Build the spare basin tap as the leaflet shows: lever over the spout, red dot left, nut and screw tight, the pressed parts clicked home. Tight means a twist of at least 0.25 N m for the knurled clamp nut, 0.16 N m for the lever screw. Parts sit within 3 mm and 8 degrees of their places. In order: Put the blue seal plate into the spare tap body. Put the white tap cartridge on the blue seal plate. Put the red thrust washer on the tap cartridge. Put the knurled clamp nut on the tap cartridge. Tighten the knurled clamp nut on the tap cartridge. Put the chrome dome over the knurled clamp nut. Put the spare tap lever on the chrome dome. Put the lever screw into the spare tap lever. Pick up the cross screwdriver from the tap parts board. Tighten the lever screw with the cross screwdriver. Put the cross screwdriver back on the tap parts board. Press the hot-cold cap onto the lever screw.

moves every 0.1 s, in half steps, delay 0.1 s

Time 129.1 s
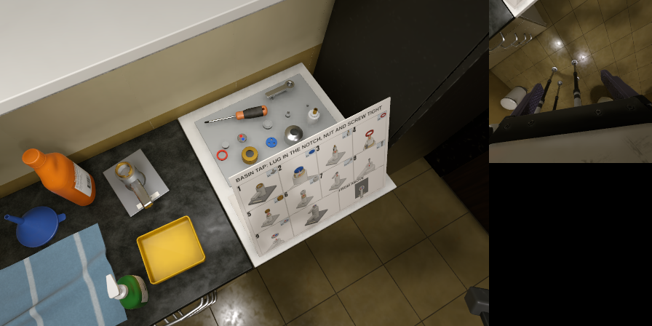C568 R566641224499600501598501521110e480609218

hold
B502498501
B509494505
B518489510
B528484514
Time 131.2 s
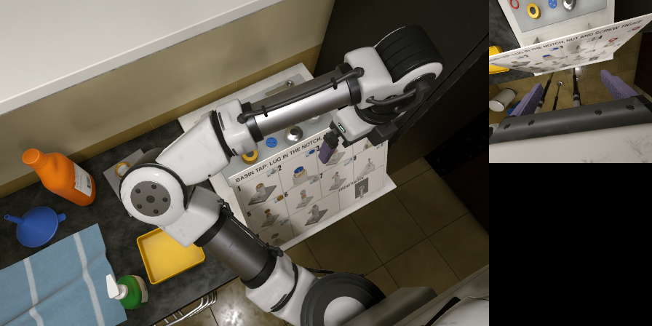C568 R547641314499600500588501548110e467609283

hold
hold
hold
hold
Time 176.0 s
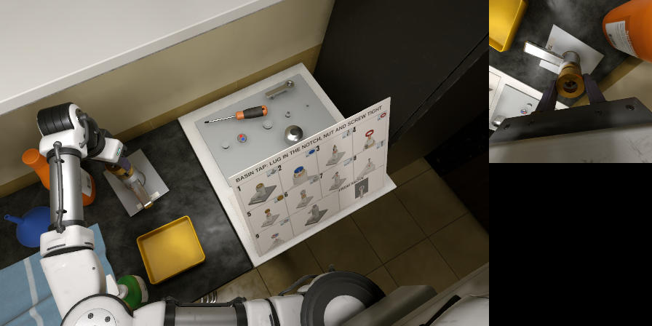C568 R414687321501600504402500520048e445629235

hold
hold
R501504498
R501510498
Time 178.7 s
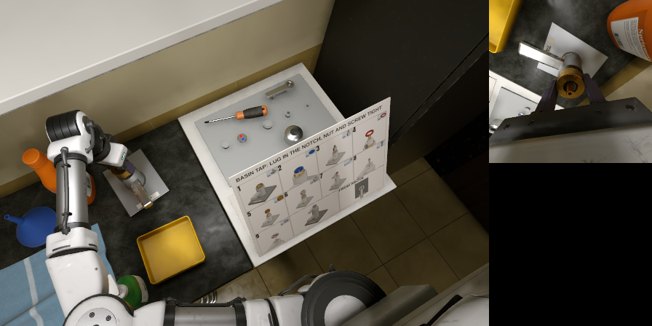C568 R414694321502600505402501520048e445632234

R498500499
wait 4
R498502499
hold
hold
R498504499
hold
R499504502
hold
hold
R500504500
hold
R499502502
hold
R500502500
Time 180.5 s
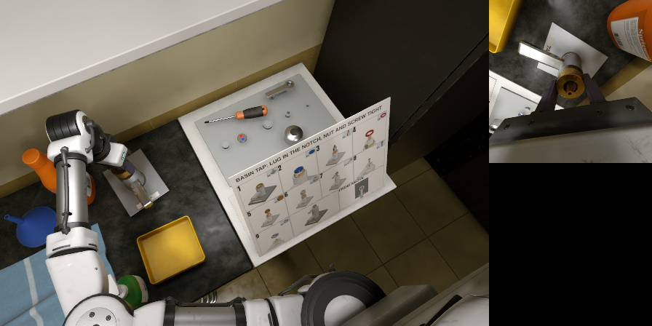C568 R414694321502600504402501520048e445632235

R501504498
hold
R498502499
hold
R497504498
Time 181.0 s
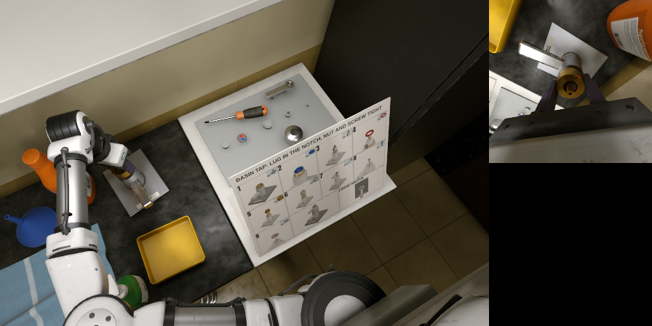C568 R414694321502600505402501520048e445632234

R496504499
R496502502
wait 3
R497504500
R499504502
R500502500
R503502500
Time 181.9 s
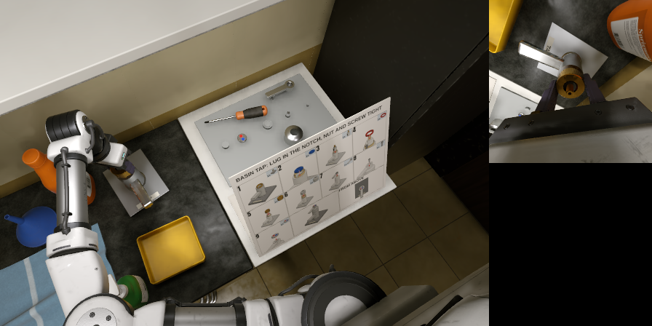C568 R414694321502600504402501520048e445632234

hold
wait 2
R502502501
R504502501
hold
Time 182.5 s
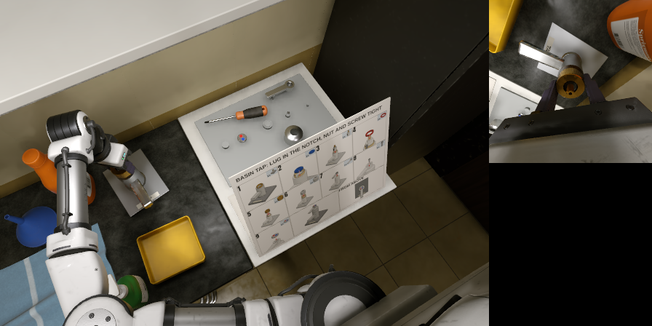C568 R414694321501600504402500520048e445632234

R506502499
hold
R508502499
R507502498498500499500
R503504500500500500500
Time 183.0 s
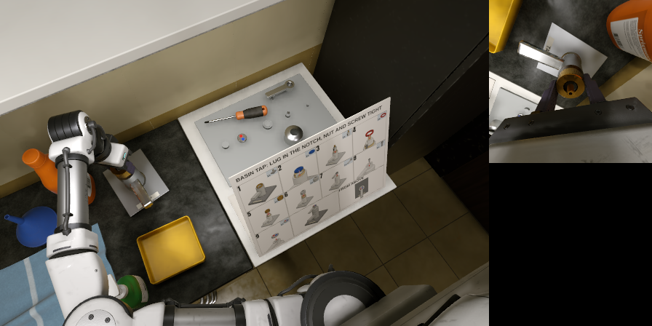C568 R414694321500600505402500520048e445632234

R502502501500500500500
R500500500
R499498502500500500500
R499496502
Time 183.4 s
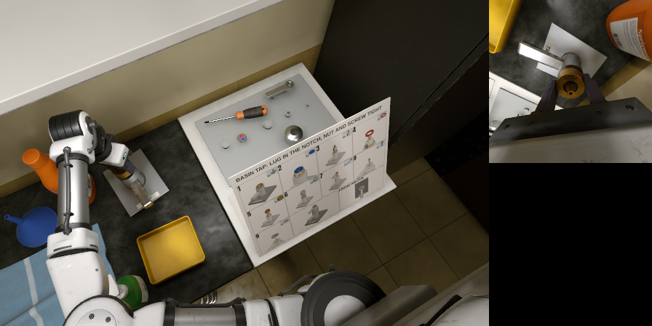C568 R414694321500600504402499520048e445632234

hold
R499498502
R500502500
R500504500
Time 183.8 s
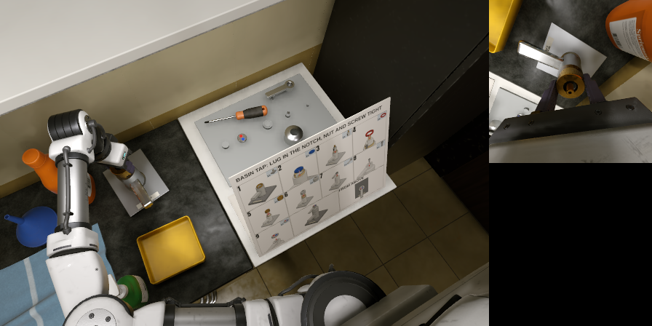C568 R414693321500600504402499520048e445632234

hold
R499502502
R498502499500500500500
R500504500
hold
R500506500
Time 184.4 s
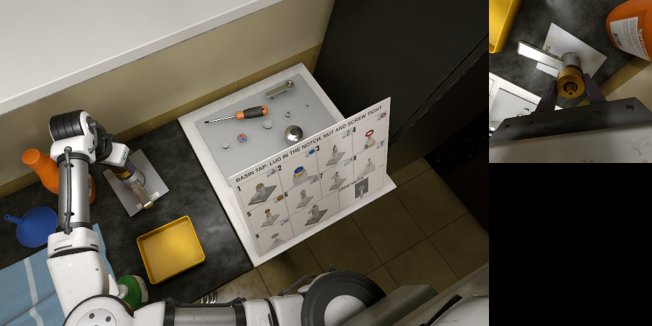C568 R414694321500600504402499520048e445632234

hold
R498504499
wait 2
R500504500
hold
R498502499
R496502495
R494504495
R492504494
R491504496
hold
R494502498
R496504499
R498502499499498502500
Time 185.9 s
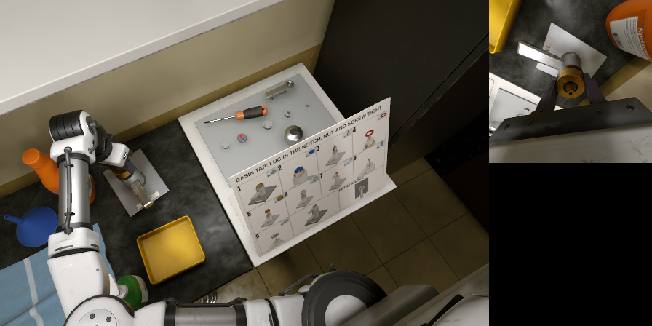C568 R414694321500600505402499520048e445632234

R500498500
R503496500499500502500
hold
R503498500
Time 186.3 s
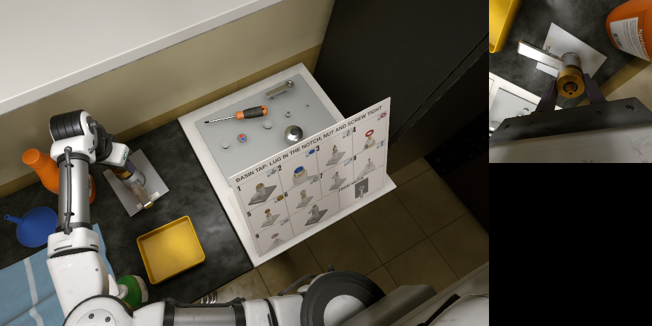C568 R414694321500600504402499519048e445632234

R503500500
R504504501
R504506501
hold
R502504501
R502502501
R499498502
R499498502500500500500
R499500502
R499502502
R499504502
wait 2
R500504500
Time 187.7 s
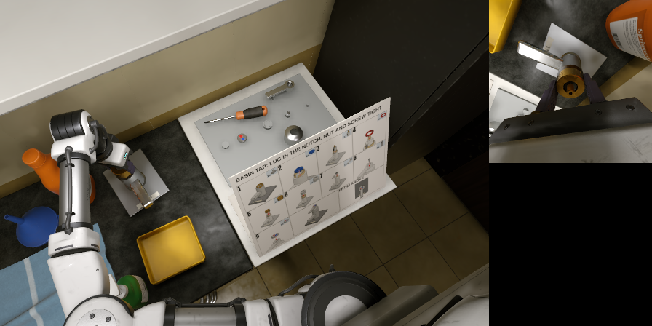C568 R414694321499600504402499519048e444632234

R499504502
R498502503
R496502505
R498502506
R500502507
R501500506
R502498504
R502496501
R503498500500502500500
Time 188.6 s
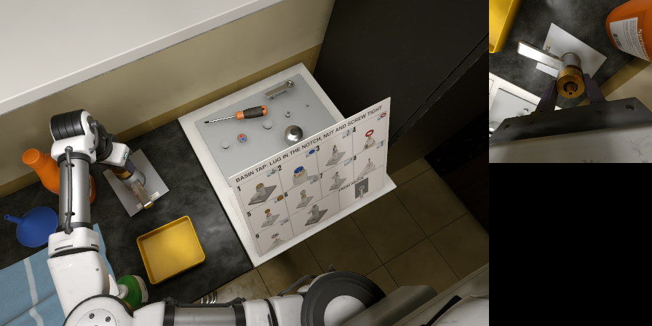C568 R414694321499600504402498519048e444632234

R504500498
R503502500
R503504500
R503504500500500500500
R503502500
R502500501500498500500
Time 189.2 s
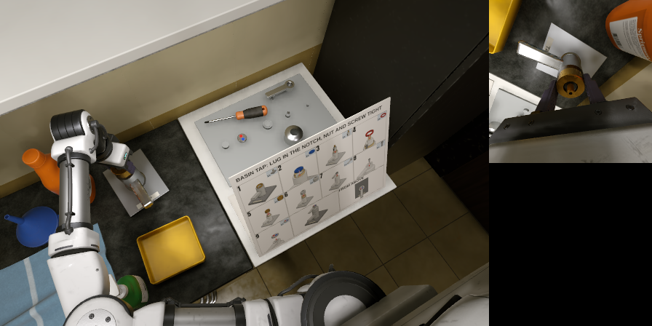C568 R414694321499600504402498520048e444633234

R500498500
hold
R499500502
R499502502
R499504502
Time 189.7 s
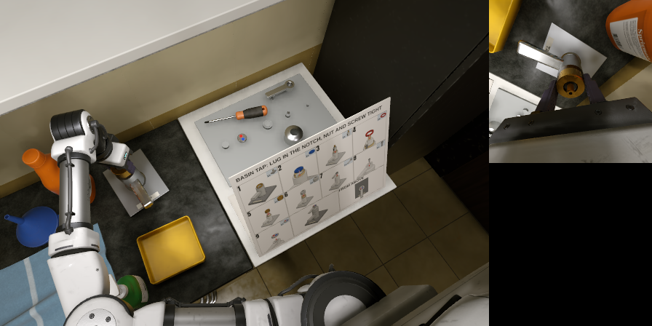C568 R414694321499600504402498519048e444633234

hold
R500504503
hold
R502504504
R504504505
R506502505
R508502506
hold
R508504503500502500500
R506502502
R503502502
R502502501
R500504500
R497502500500500500500
R496504499
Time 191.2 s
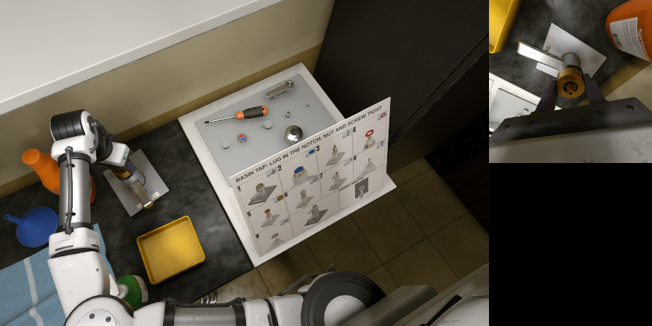C568 R414694321499600504402498519048e444633234

R496502499500498500500
hold
R498504499
hold
R500500497
R500498497500500500500
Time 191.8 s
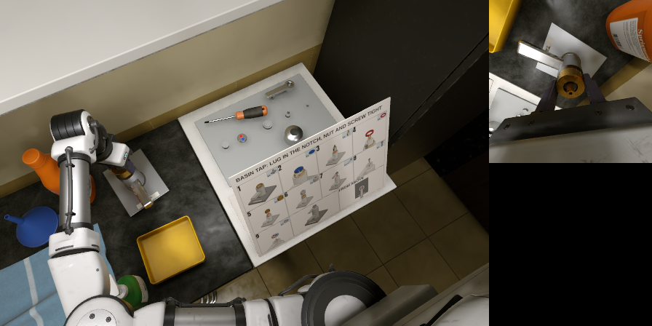C568 R414694321499600504402498519048e444633234

R500496497
R501496498500502500500
R501498498
R501500498500500500500
